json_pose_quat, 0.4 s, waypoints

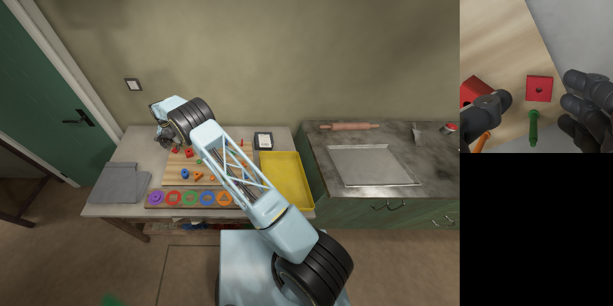R 748 567 88, 0 1 -100, 49 87 0, 57, tips 0 -41 175, 30 39 178, 0 39 178, -30 39 178. Base. Camera 17 203 925, 62 0 -78, 0 -100 0
{"arm": {"position": [0.748, 0.567, 0.088], "rotation": [0.003, -0.251, -0.968, -0.003], "gripper": 0.057, "thumb": [0.000, -0.041, 0.175], "index": [0.030, 0.039, 0.178], "middle": [0.000, 0.039, 0.178], "ring": [-0.030, 0.039, 0.178]}, "base": [0.000, 0.000, 0.000]}

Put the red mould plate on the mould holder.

{"arm": {"position": [0.760, 0.565, 0.076], "rotation": [-0.001, -0.253, -0.967, -0.005], "gripper": 0.056, "thumb": [0.000, -0.040, 0.175], "index": [0.030, 0.038, 0.178]}}
